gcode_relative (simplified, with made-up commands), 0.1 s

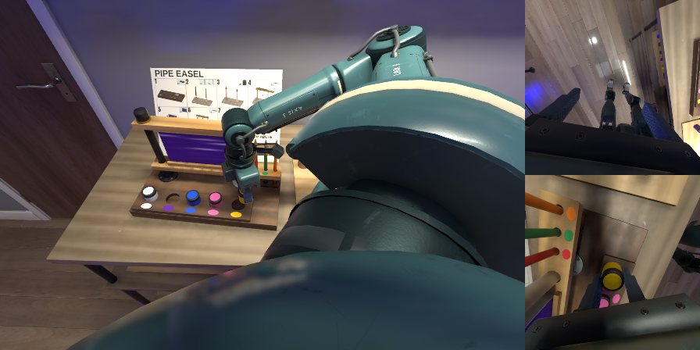R 325 -352 101, -1 -1 -100, -84 54 0, 35. L 376 180 337, 0 0 -100, 0 -100 0, 110. Base. Head -56 48. Camera 74 -65 592, 37 -55 -75, -83 -56 0

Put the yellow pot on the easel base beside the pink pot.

T1 G91 G1 X4.0 Y2.4 Z-4.3 A0.0 B0.0 C0.0 S0.0
